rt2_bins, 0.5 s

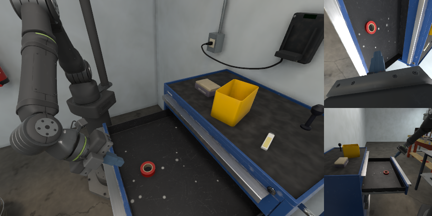R 409 482 187, -43 46 -78, -63 46 62, 0. Camera 638 704 594, -77 -27 -58, -33 95 -1

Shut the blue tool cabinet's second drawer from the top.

0 180 76 79 150 171 124 255
